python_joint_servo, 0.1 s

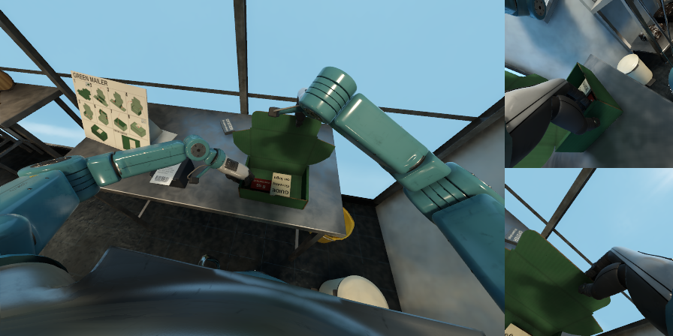R joints 67 16 -60 105 18 -98 62, 545 -43 280, 25 0 -97, 97 -1 25, 0, tips 15 37 125, 21 52 126, 4 52 126. L joints 52 45 -72 98 87 -44 -58, 435 114 60, 21 -10 -97, 3 99 -10, 9, tips 15 -34 124, 21 -57 125, 5 -58 125. Torso joints 407. Base. Head 11 53. Camera 111 14 596, 59 11 -80, 19 -98 0
right.servo_j([1.168, 0.279, -1.047, 1.841, 0.316, -1.702, 1.089])
right.gripper.move(0.000)
right.move_thumb(0.015, 0.037, 0.125)
right.move_index(0.021, 0.052, 0.126)
right.move_middle(0.004, 0.052, 0.126)
left.servo_j([0.904, 0.785, -1.261, 1.712, 1.522, -0.763, -1.015])
left.gripper.move(0.009)
left.move_thumb(0.015, -0.034, 0.124)
left.move_index(0.021, -0.057, 0.125)
left.move_middle(0.005, -0.058, 0.125)
torso.move(0.407)
base.move(0.000, 0.000, 0.000)
head.move(0.191, 0.927)

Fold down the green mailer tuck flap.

right.move_thumb(0.016, 0.052, 0.119)
right.move_index(0.020, 0.040, 0.121)
right.move_middle(0.005, 0.047, 0.123)
left.gripper.move(0.000)
left.move_thumb(0.017, -0.051, 0.118)
left.move_index(0.020, -0.041, 0.120)
left.move_middle(0.005, -0.050, 0.123)
